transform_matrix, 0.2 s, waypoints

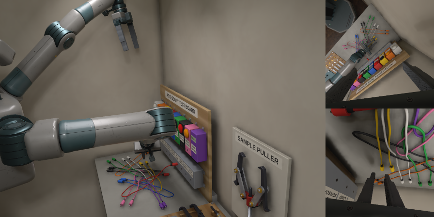R 694 20 917, 37 60 -71, -86 52 -1, 26. L 698 88 1485, 13 -19 -97, 82 57 0, 128. Base. Camera -49 -1100 1572, 59 76 -28, 78 -62 -6
right matrix: -0.362 -0.857 0.367 0.694 -0.611 0.515 0.601 0.020 -0.704 -0.007 -0.710 0.917; gripper: 0.026
left matrix: -0.558 0.819 0.131 0.698 0.798 0.573 -0.188 0.088 -0.230 0.000 -0.973 1.485; gripper: 0.128
base: 0.000 0.000 0.000

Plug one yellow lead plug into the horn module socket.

right matrix: -0.340 -0.873 0.350 0.697 -0.621 0.487 0.614 0.026 -0.707 -0.008 -0.708 0.909
left matrix: -0.558 0.820 0.131 0.698 0.798 0.573 -0.188 0.088 -0.230 0.000 -0.973 1.485
